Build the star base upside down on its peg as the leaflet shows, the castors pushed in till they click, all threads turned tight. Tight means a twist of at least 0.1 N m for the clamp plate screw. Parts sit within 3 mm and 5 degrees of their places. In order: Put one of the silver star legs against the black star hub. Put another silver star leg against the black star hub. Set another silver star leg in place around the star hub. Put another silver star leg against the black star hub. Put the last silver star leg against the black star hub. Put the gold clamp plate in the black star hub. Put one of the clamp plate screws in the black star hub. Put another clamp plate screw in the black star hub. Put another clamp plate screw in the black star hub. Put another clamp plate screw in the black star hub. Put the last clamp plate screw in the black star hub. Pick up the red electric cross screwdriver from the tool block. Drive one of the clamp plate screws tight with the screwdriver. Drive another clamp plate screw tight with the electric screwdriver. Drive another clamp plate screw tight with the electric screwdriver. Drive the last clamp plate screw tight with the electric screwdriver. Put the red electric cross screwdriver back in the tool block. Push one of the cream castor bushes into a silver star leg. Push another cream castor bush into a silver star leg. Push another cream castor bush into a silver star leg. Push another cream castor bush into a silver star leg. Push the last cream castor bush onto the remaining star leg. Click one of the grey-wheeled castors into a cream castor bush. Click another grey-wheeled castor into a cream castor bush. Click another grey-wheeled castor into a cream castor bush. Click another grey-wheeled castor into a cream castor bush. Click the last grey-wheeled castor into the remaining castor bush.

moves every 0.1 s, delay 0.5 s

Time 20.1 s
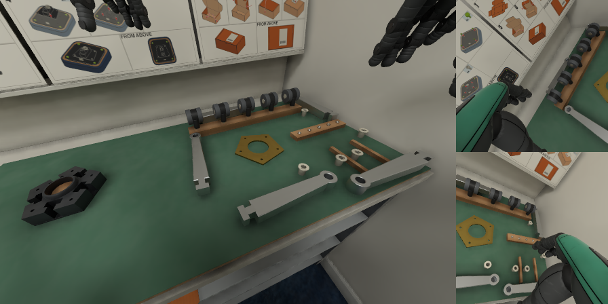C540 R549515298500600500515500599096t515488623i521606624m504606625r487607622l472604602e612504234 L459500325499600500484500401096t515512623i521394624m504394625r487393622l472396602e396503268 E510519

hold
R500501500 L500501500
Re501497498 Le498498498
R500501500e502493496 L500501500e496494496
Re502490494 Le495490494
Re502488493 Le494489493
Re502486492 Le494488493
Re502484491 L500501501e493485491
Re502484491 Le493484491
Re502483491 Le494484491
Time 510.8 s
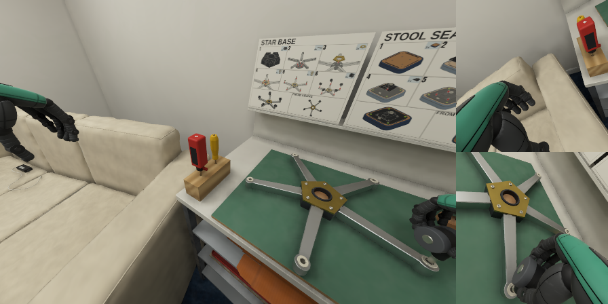C533 R610585296499600491492509599041t516518624i520575625m504573625r488574622l472571609e622544193 L409542318500600499480499402062t515492624i521415626m504415625r488414622l473412609e372536229 E500520

hold
hold
R498500499
R497500498
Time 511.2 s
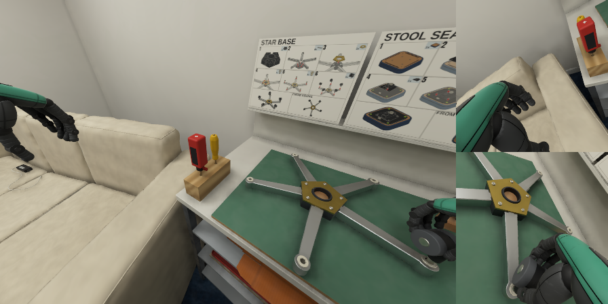C533 R610588296499600491492509599041t516518624i520575625m504573625r488574622l472571609e622544193 L409542318500600499480499402062t515492624i521415626m504415625r488414622l473412609e372536229 E500520

R498504498
R499508499
R500509499
R500508500
R500511500
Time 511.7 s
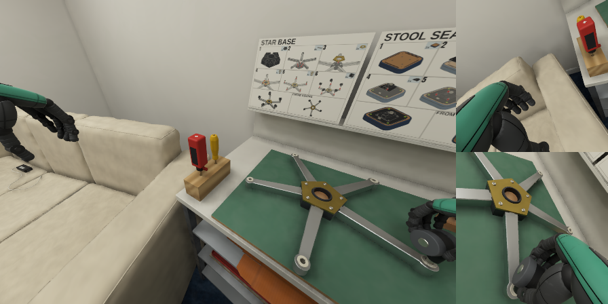C533 R610588296499600491492509599041t516518624i520575625m504573625r488574622l472571609e622544193 L409542318500600499480499402062t515492624i521415626m504415625r488414622l473412609e372536229 E500520

R501513499e499503500
R501513499t505546482i500475493
R501512499
R501508499
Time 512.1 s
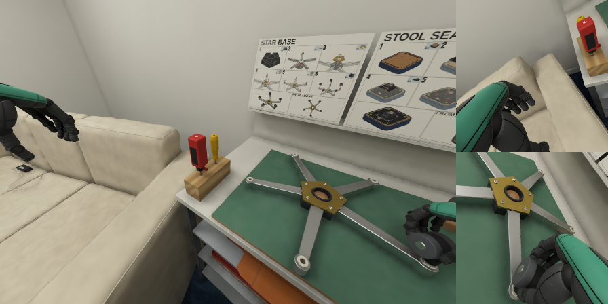C532 R609590296499600491492508599041t515518624i520575625m504574625r488574622l472571609e622543192 L409542319500600499480499402062t515492624i521415626m504415625r488414622l473412609e372536230 E500520

R500503499
R500499499
R500496499
hold
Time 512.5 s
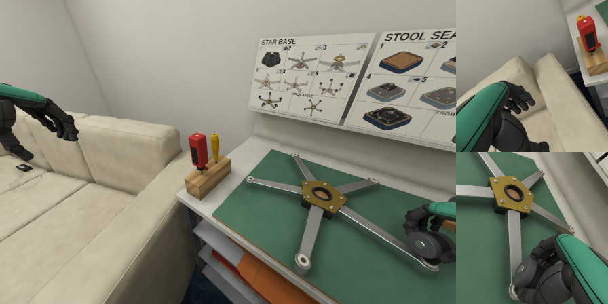C533 R610590296500600491492509599041t515518624i520575625m504573625r488574622l472571609e623544193 L409541318500600499480499402062t515492624i521415626m504415625r488414622l473412609e372536230 E500520

hold
R500497500
hold
hold
